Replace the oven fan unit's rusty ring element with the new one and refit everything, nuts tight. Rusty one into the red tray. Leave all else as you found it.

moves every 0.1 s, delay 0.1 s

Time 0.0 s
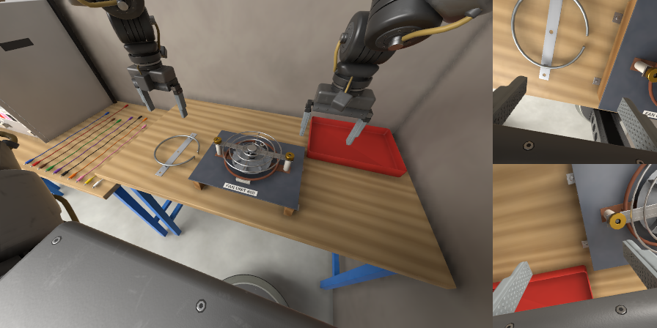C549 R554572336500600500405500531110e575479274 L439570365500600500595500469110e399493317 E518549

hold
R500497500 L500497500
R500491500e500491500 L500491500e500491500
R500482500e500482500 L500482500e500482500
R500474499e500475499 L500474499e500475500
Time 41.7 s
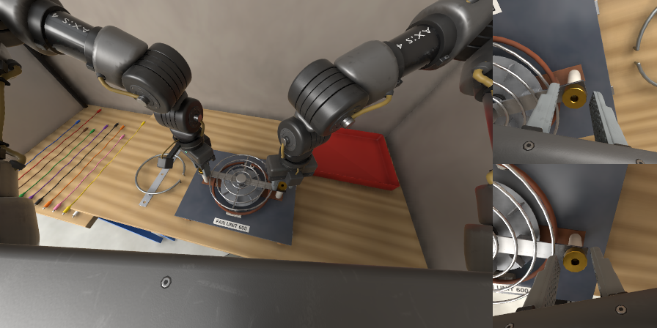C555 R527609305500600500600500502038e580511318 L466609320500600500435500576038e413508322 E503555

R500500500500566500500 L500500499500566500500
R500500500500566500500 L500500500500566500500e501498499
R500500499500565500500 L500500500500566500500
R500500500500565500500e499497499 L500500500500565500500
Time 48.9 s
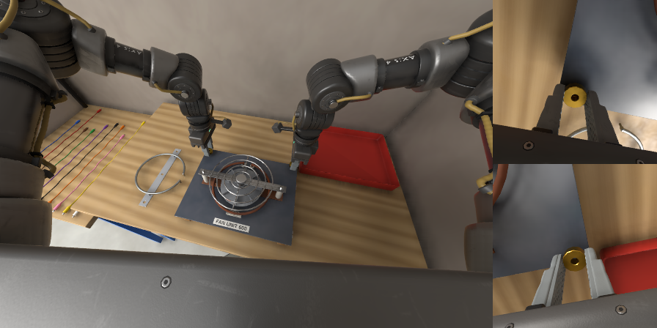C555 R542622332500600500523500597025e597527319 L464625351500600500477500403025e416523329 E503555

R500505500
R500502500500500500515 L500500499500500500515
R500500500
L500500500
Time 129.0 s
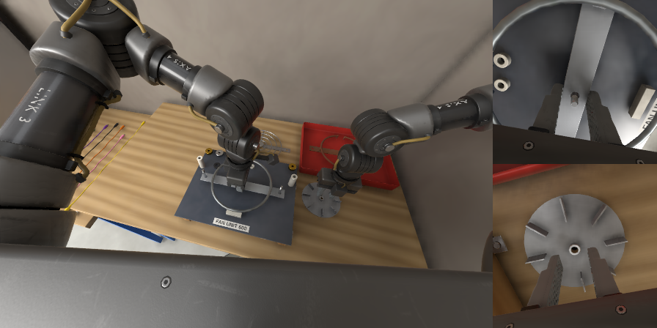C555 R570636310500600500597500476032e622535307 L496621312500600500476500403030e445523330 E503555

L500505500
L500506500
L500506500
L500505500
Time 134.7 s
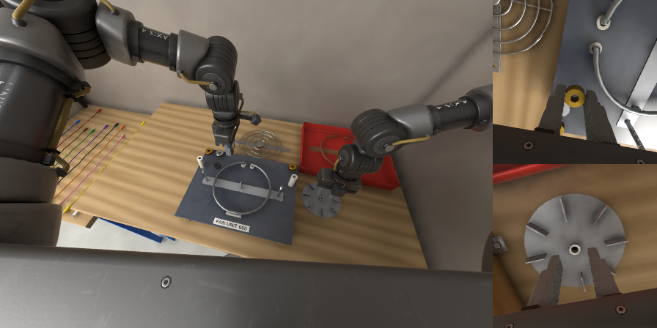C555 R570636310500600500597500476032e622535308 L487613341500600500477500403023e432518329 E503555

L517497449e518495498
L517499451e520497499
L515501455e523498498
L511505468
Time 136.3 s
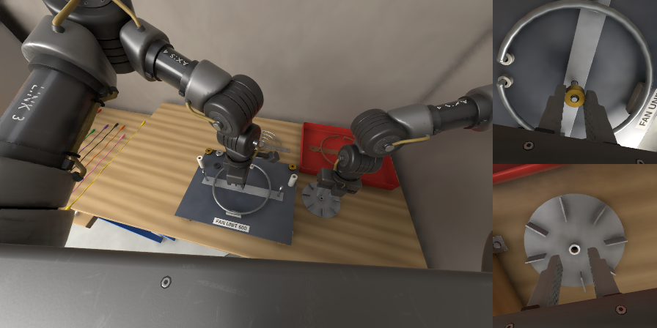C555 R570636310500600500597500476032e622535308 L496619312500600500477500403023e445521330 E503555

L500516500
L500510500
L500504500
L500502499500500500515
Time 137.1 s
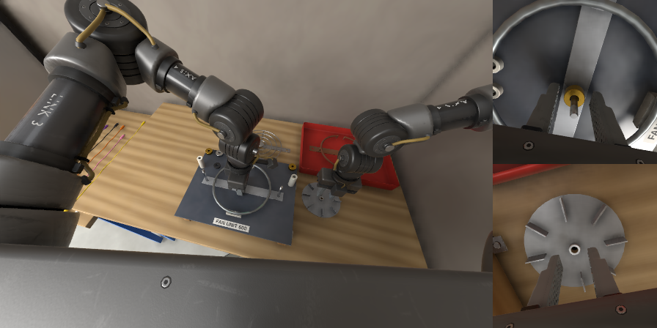C555 R570636310500600500597500476032e622535308 L496625312500600500477500403038e446527331 E503555

hold
R500509500 L499490500
R500518500 L499479501
R500521500 L498465502
R500515500e498510503 L495460505500500500503
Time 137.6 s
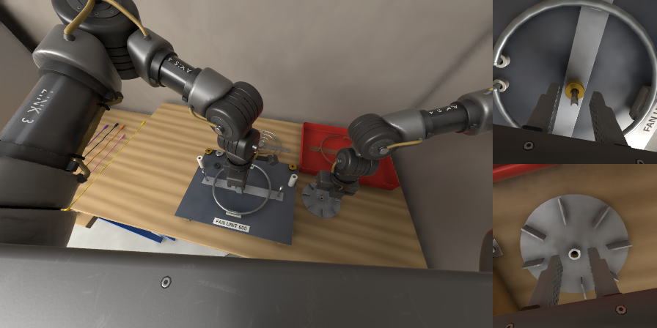C555 R570641310500600500597500476032e622538308 L496620313500600500477500403038e445524331 E503555

R500508500 L486466513
R500503499500499500477 L475477522e467481494
L466490531e460491496
R499500500500500500500 L461496537
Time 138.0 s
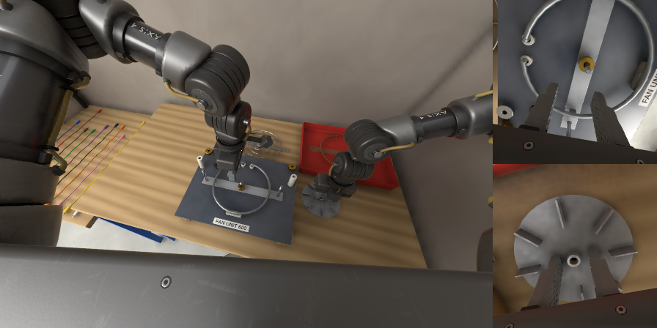C555 R570644310500600500597500477032e621541309 L490608319500600500477500403041e436515328 E503555

L459500539
L459500539
L459500538
L459500538
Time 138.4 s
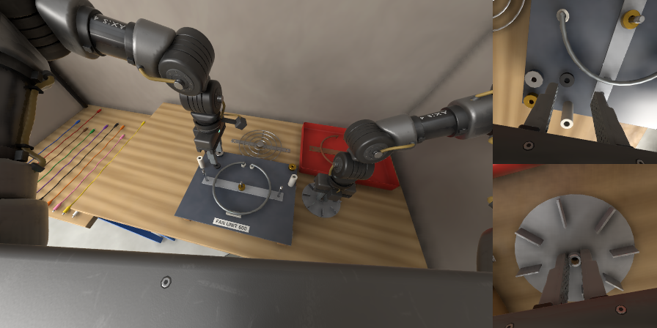C555 R570644310500600500597500477015e621541309 L474608334500600500477500403041e420515326 E503555

L459500538
L459500538e476501493
L461500537e480500493
L464499535e485501495
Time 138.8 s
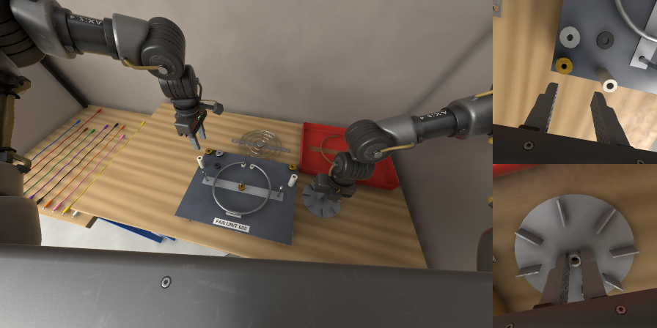C555 R570644310500600500597500477015e621541309 L458608349500600499477500403041e407516324 E503555

L470500528e489502497
L478500520
L489500511
hold
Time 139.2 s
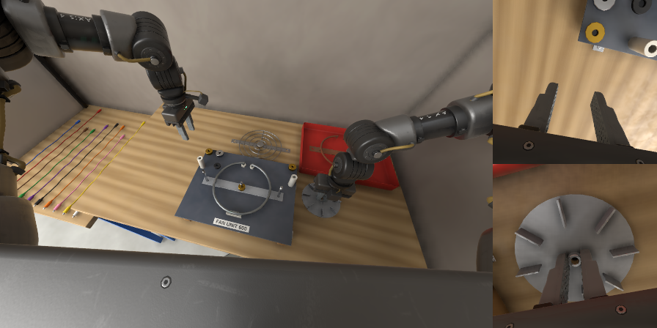C555 R570644310500600500597500477015e621541309 L447608359500600499477500403041e403517322 E503555

hold
L500500499
hold
R500494500
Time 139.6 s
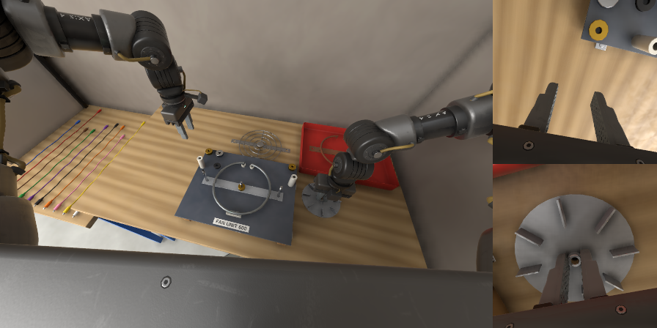C555 R570644310500600500597500477015e621541309 L447608359500600500477500403041e402517322 E503555

R500484500
R500469500
R500454500
R500444500e504454485
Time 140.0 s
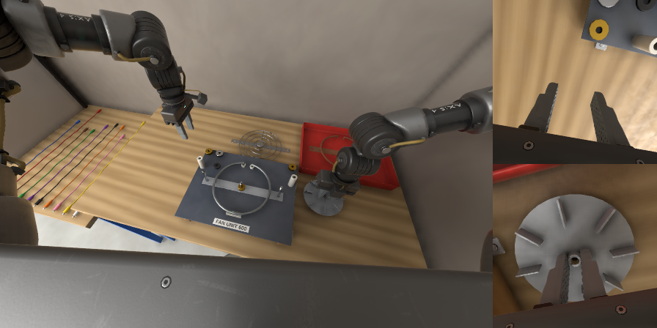C555 R570637310500600500597500477015e622537308 L447608359500600500477500403041e402517322 E503555

R499440500e503450482
R495445500e500453483
R487453500
R474467500
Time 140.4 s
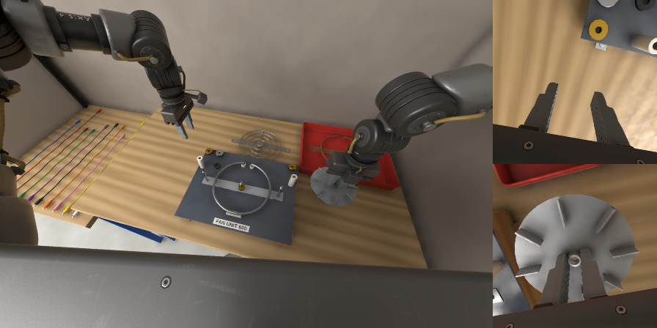C555 R569614310500600500597500477015e623518302 L447608359500600500477500403041e402517323 E503555

R458482501
R446493502
R440498502e441491529
R440499502e440493524
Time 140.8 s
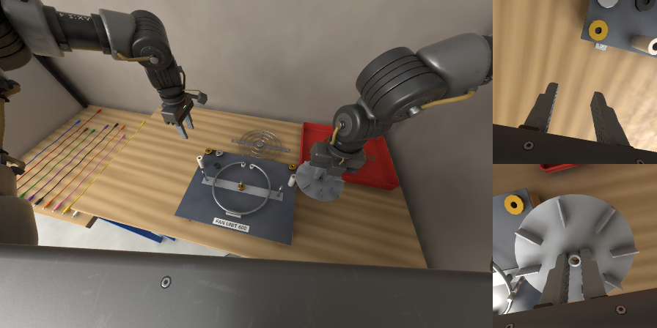C555 R553607311501600500597499477015e609510307 L447608359500600500477500403041e402517322 E503555

R441499501e441495520
R441499501e442499517
R441499501e442499513
R441500502e443500509
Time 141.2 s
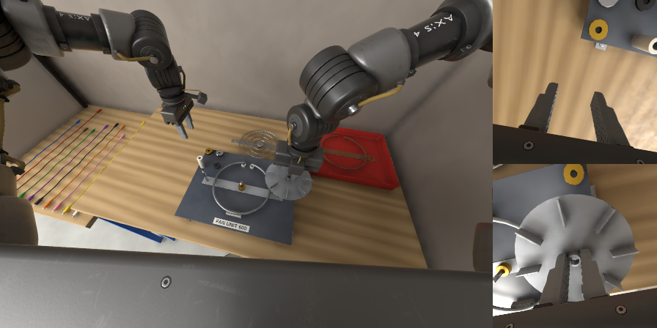C555 R529607312501600500597499477015e585508316 L447608359500600500477500403041e402517322 E503555

R440499501e443501505 L500500500
R443500501e447503502
R446502501e450505500
R458509501e460509501
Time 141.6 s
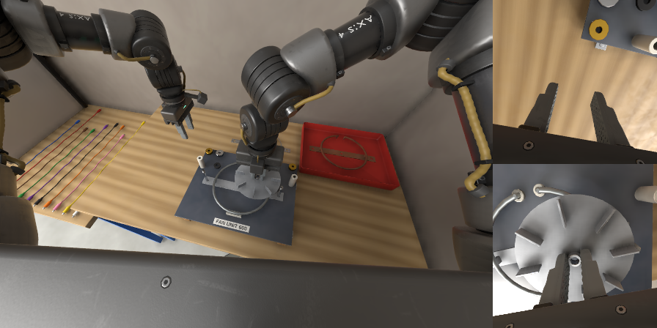C555 R504607312501600500597499477015e558509318 L447608359500600500477500403041e403517322 E503555

R473517500
R488520500
R497516501
R501508501
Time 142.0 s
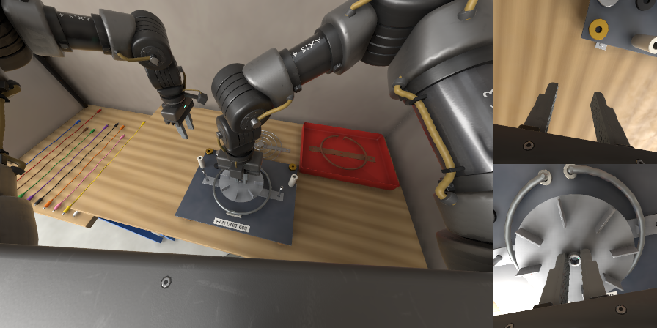C555 R497614312500600500597500477015e550513319 L447608359500600500477500403041e403517322 E503555

R501503500
hold
hold
hold
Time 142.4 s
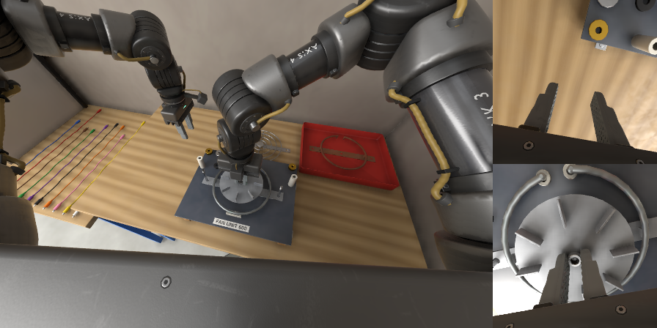C555 R497615312500600500597500477015e550515320 L447608359500600500477500403041e402517322 E503555

R500508500
R500517500
R500519499
R500513500
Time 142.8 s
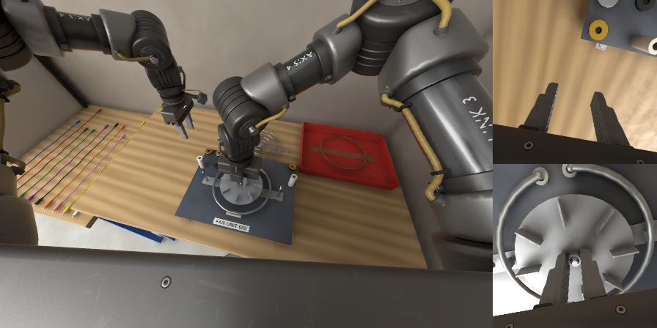C555 R496619312500600500597500477015e549518321 L447608359500600500477500403041e402517322 E503555

hold
R501502500500500500517
hold
hold
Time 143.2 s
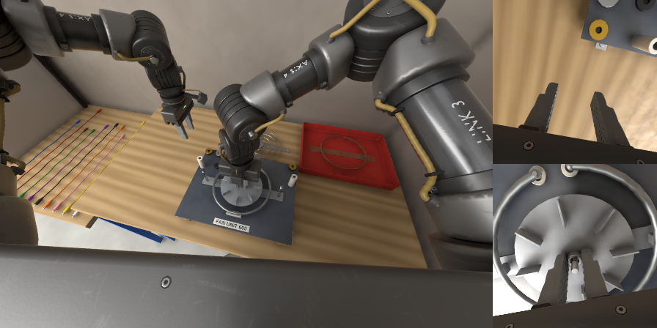C555 R497622312500600500597500477025e548520321 L447608359500600500477500403041e402517322 E503555

hold
hold
hold
R500488499
R501477500 L501500499
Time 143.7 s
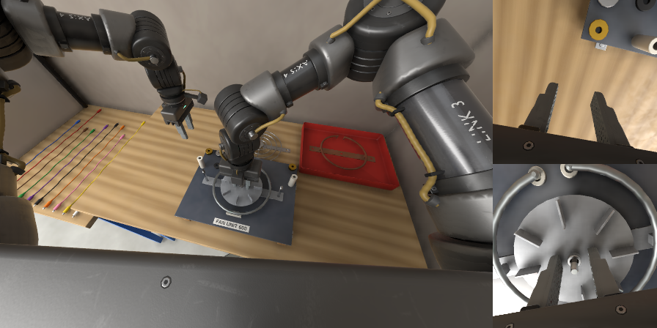C555 R497622312500600500597500477032e548520321 L447608359500600500477500403041e402517322 E503555

R507466501 L508499493
R518465502500500500504 L517499484
R534474503e538476494 L529498474
R549487505e549485497 L538498466
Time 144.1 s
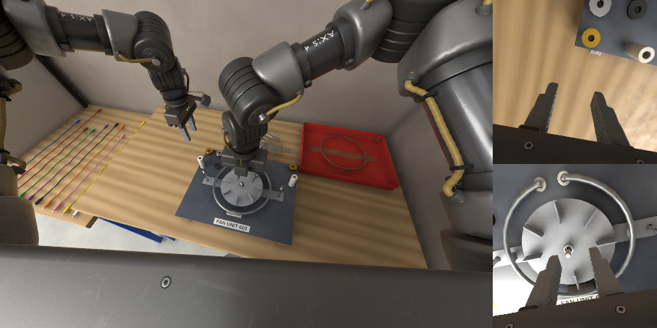C555 R501609313500600500597500477036e554512319 L451608355500600500477500403041e404517323 E503555

R558497507e556493498 L543498462
R561500508500500500500e558497496 L543500461
R561501507 L536508466
R560500507 L528516473
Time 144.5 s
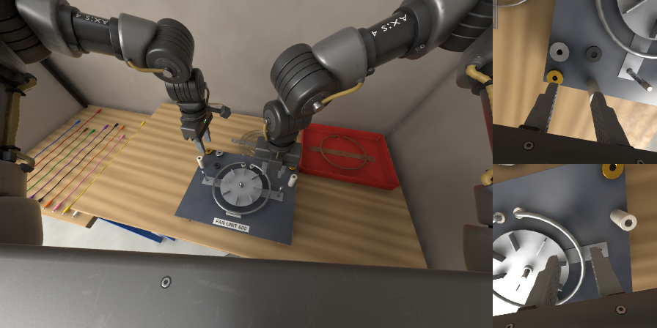C555 R523608316500600500597500477036e574508318 L467607341500600500477500403041e411515325 E503555

R560500507 L517523484
R560500507 L508523493
R560500507e557504478 L502517498
R556500507e550503476
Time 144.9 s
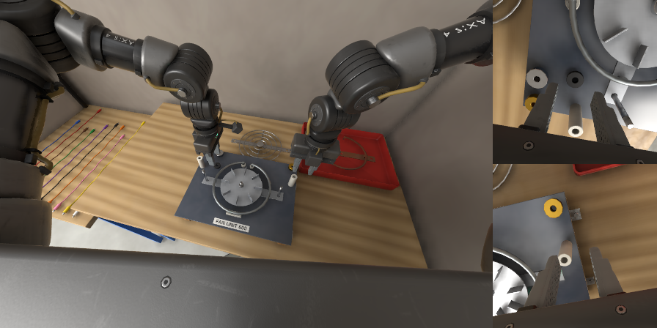C555 R547608318500600500597500477036e598510312 L473616335500600500477500403041e418520328 E503555

R545500505e540503479
R533500503e528504484
R517500502e515501491
R506500501
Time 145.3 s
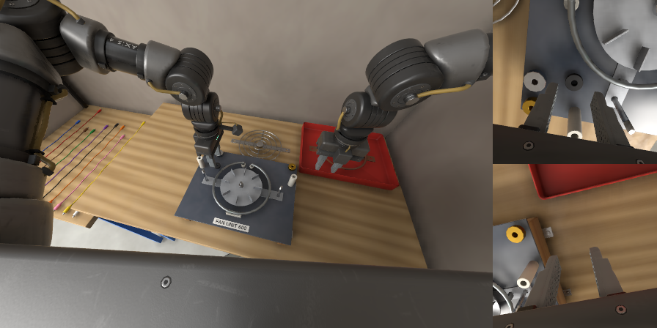C555 R563608320500600500597500477036e615511304 L473616335500600500477500403041e418522329 E503555

hold
hold
hold
L500506500
